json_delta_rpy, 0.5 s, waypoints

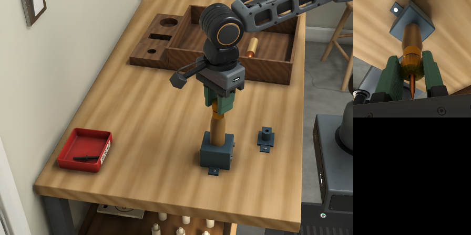R 447 180 168, 0 0 -100, 72 -70 0, 29. Base. Camera 418 1068 835, 11 -77 -62, -99 -12 -2

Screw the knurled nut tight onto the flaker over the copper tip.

{"arm": {"position": {"x": 0.1, "y": 0.0, "z": -1.0}, "rotation": {"roll": -0.2, "pitch": 0.1, "yaw": -4.4}, "grip": 0.46}, "base": {"forward": 0.1, "left": 0.0, "turn_left": 0.0}}
